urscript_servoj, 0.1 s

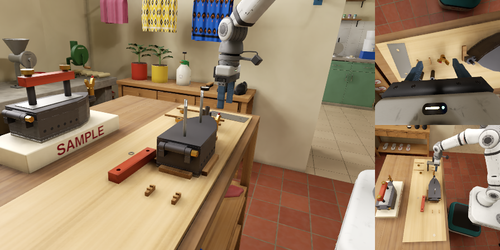R joints 20 31 99 0 50 -31, 573 -190 930, 0 0 -100, -19 98 0, 76. Torso joints 472. Camera 175 529 1139, 57 -75 -34, -78 -62 5
servoj([0.3549, 0.5471, 1.7273, 0.0028, 0.8665, -0.5492])
rq_move(79)
set_torso([0.472])

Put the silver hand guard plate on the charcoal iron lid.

servoj([0.3775, 0.5830, 1.6802, 0.0026, 0.8781, -0.5629])
